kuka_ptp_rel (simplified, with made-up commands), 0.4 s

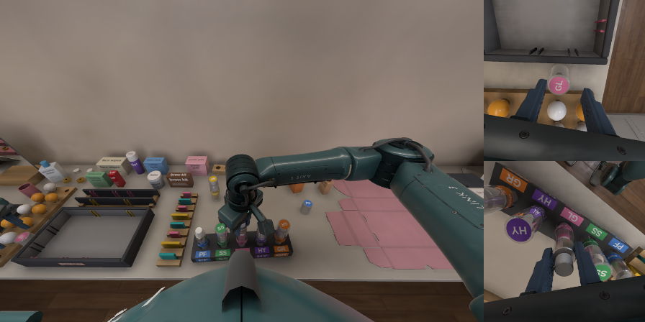R joints 80 17 -93 113 -101 88 -131, 331 0 973, 0 0 -100, -74 67 0, 28. L joints 101 85 -128 60 -76 67 -130, 328 687 924, -1 1 -100, -98 20 1, 48. Torso joints 472. Base. Head 0 41. Camera 113 0 1407, 75 0 -66, 0 -100 0

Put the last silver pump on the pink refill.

R: PTP_REL {A1 -0.22, A2 -0.01, A3 -0.28, A4 -0.11, A5 -0.33, A6 -0.25, A7 -0.04}
R: GRIP(20.5)
